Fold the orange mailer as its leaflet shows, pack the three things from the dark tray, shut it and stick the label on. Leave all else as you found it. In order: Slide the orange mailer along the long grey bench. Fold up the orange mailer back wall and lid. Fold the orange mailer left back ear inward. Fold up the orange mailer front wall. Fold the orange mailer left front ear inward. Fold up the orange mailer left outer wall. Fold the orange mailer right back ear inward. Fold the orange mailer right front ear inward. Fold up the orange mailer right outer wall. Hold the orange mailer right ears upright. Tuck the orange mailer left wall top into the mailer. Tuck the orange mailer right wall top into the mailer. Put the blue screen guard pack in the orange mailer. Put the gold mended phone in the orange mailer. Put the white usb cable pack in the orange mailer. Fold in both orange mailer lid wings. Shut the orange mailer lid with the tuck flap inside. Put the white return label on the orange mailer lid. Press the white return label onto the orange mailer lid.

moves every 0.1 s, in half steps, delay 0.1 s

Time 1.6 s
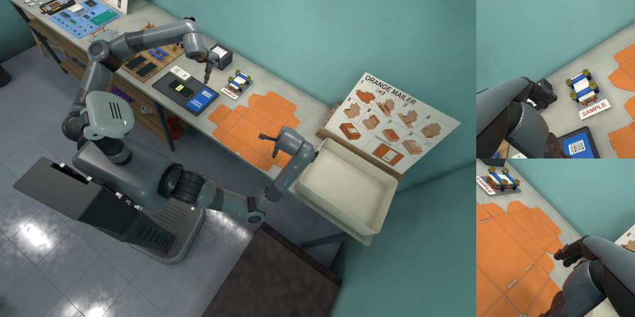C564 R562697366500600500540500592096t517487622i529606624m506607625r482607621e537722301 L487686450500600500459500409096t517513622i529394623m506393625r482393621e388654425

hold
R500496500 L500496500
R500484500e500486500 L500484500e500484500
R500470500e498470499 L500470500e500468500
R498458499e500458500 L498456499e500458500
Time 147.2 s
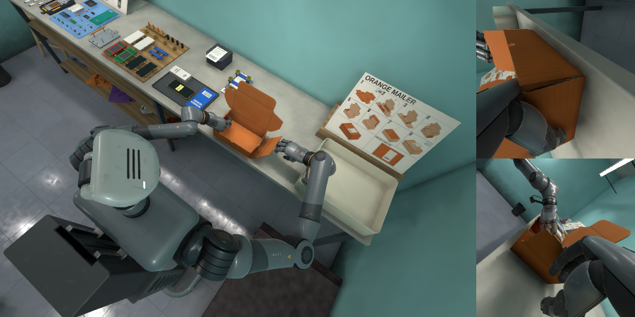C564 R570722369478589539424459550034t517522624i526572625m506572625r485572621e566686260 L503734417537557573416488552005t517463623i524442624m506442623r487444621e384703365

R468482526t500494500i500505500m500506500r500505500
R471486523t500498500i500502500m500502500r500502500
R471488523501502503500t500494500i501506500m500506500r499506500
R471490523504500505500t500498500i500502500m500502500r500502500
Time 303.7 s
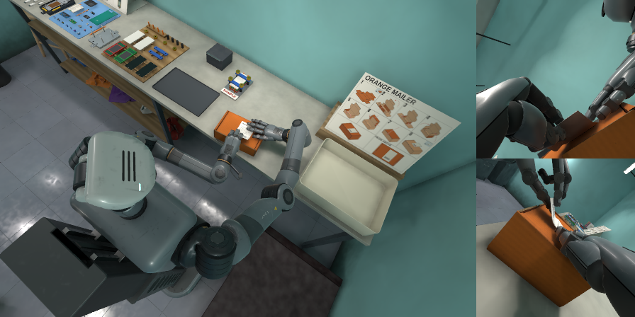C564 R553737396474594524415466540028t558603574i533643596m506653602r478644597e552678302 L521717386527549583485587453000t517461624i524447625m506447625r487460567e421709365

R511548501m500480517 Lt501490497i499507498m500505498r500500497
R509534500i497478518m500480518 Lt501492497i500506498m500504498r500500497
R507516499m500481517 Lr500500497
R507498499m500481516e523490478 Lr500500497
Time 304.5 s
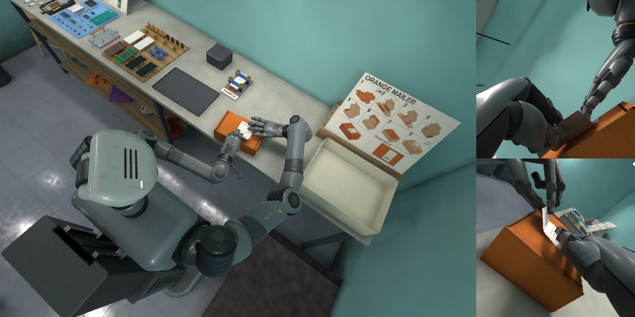C564 R554730395481596519413474542012t558603574i531626611m506638616r478644597e558676296 L522718387527550582485587453000t517461623i524449625m506448625r487460559e421709365

R543496471i500503498m500498501 Lt501490497m500505498
R543504471i502514488m500502498 Lr500499499
R537510474i502515487m500503497
R525516484m500505496 Lt501491497m500504498r500499499
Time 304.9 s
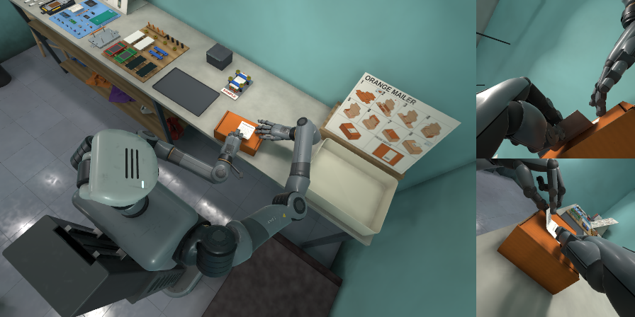C564 R563730389483597518413477543016t558603574i532634605m506637616r478644597e561675293 L522718387527550583485587453000t517460623i524449625m506448625r487458557e421709364

R514524492i501506494m500505496 Lt501493498i500505498m500503498
R506528497m500503497
R504532497m500502498
R500532500m500502498
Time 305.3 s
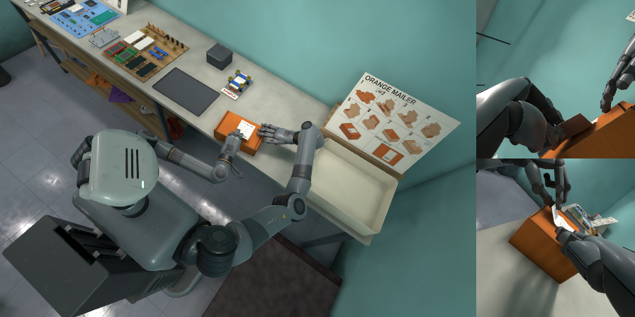C564 R566733387483597519413476543026t558603574i533642597m506648606r478644597e560676294 L522718387527550583485587453000t517460623i524449625m506448624r486458556e421709364

R498532499m499500500
R497526501m500499502
Rm500498503 L498502504
Ri500497504m500498503
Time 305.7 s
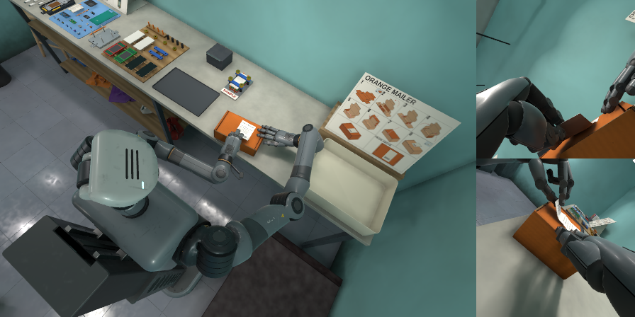C564 R566736387481596520414474543030t558603574i534645593m506655598r478645596e559677295 L522718386527550583485587453000t517460623i524449625m506448624r486458556e421709364

Ri499496505m500497505
Rm500496505 L501500503
Ri499494506m500495506 L502494505499500502500
Ri499495506m500494508r500498502 L505490507497500501500
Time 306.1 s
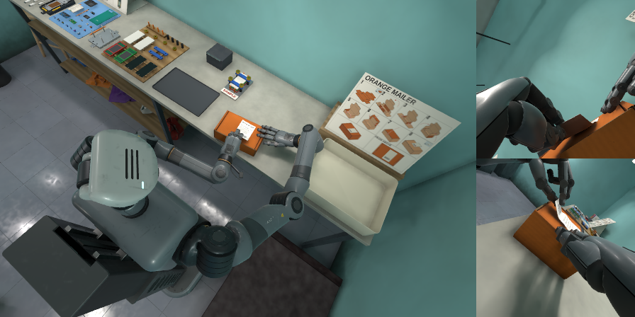C564 R566736387481596520414474543031t558603574i534646593m506656597r478645596e559677295 L522718387527550583485587453000t517460623i524449625m506448624r486458556e421709365

Ri499494507 L506486510
Ri499495506m500493508r500498502 L506484510497500501500e503490511
Ri499494507 L507484513
Ri499494507 L507484513497500501500
